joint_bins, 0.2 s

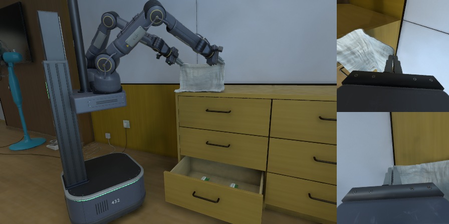R joints 32 40 21 78 -107 -4 -32, 725 -383 920, 90 7 -43, -41 -21 -89, 3. L joints -68 62 -38 80 -51 28 15, 592 -141 922, 83 2 -56, 53 28 80, 3. Torso joints 402. Camera -258 -1247 921, 53 81 -24, 83 -56 -5

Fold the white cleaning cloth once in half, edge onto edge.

89 130 80 110 88 115 195 0 133 128 123 122 123 124 124 0 128
